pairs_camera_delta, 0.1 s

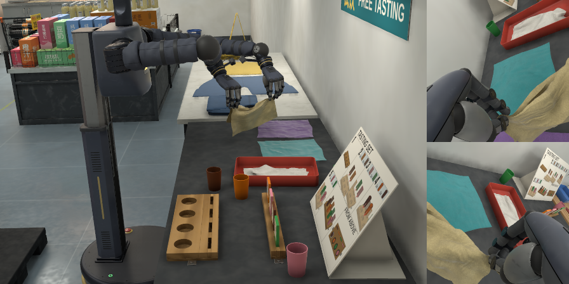R 88 -155 2134, 9 96 27, 64 15 -75, 0, tips 15 43 122, 21 54 126, 4 56 123, -13 51 122, -28 52 110. L 254 -197 2228, 8 96 27, -38 -22 90, 0, tips 15 -37 123, 23 -49 125, 4 -49 124, -12 -47 122, -28 -49 109. Base. Camera 785, -4 -94 -35

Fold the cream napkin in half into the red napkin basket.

R: position x=+2 y=+2 z=-2 rotation rx=+0.1 ry=+0.2 rz=+0.2 thumb thumb_x=+1 thumb_y=+9 thumb_z=-4 index index_x=-1 index_y=-10 index_z=-4 middle middle_x=+0 middle_y=+0 middle_z=+0 ring ring_x=+0 ring_y=+1 ring_z=+0 little little_x=+0 little_y=+0 little_z=+0 | L: position x=+2 y=+2 z=-3 rotation rx=+0.2 ry=+0.0 rz=+0.2 thumb thumb_x=+2 thumb_y=-12 thumb_z=-4 index index_x=-4 index_y=+11 index_z=-5 middle middle_x=+0 middle_y=+2 middle_z=-1 little little_x=+0 little_y=+0 little_z=+0 | base forward=+24 left=-1 turn_left=-4.9
